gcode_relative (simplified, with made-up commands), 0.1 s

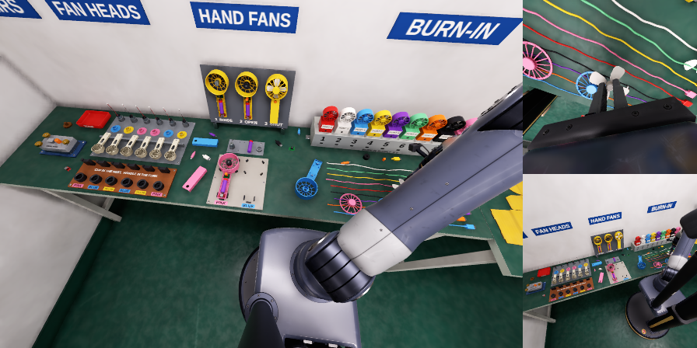R 387 -344 90, 0 -1 -100, 68 -73 1, 14. Base. Camera 7 160 743, 49 6 -87, 11 -99 0

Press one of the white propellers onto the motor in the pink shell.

G91 G1 X2.2 Y27.7 Z0.3 A0.2 B0.1 C0.5 S9.3
